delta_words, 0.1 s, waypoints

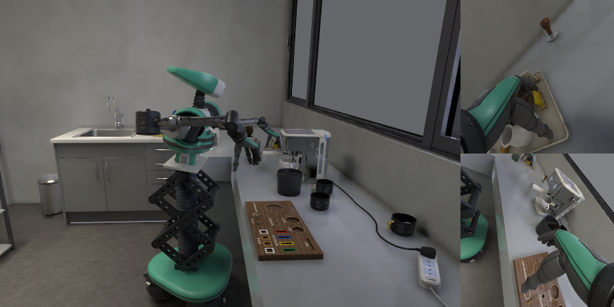R 58 353 1169, 0 100 0, 60 0 80, 96, tips 15 -12 123, 21 106 124, 4 106 125, -13 107 122, -28 104 102. L 341 525 2236, 3 100 -3, -97 3 22, 87, tips 15 12 123, 21 -95 126, 4 -86 125, -12 -89 121, -27 -83 111. Base. Camera 1395, 0 25 97, 100 -1 0

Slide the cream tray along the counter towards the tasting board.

R away 1 tipaway 0t500500500i500500500r500500500 L right 3 near 1 tipnear 1 close 9t500492502i500507500m500495500r500501500l499494498 B500500500
